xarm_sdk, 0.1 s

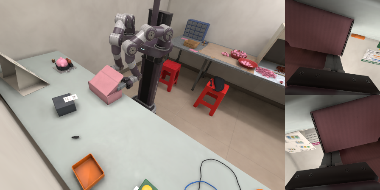R 475 -103 99, 100 -1 -4, 1 100 5, 7. L 478 113 99, 100 -2 -5, 2 100 -6, 4. Base. Camera 1021 692 739, -64 -41 -66, -62 78 12
right.set_servo_cartesian([474.7, -103.4, 99.1, 130.3, 86.3, 129.7])
right.set_gripper_position(60)
left.set_servo_cartesian([478.0, 113.0, 98.9, -131.4, 85.8, -132.4])
left.set_gripper_position(32)
base.move(0.0, 0.0, 0.0)

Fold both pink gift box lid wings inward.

right.set_servo_cartesian([473.9, -100.9, 97.4, 138.0, 86.1, 138.3])
right.set_gripper_position(208)
left.set_servo_cartesian([478.4, 109.7, 98.9, -137.9, 85.9, -139.9])
left.set_gripper_position(216)
base.move(0.0, -0.2, 0.0)
